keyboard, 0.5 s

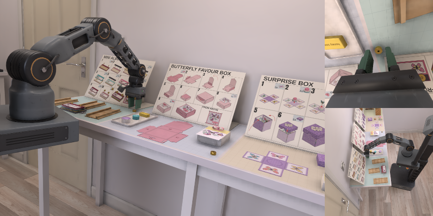R -119 321 1342, 0 100 0, -85 0 52, 34. Camera 356, 2 23 97, 100 -9 0

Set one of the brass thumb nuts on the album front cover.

> f17
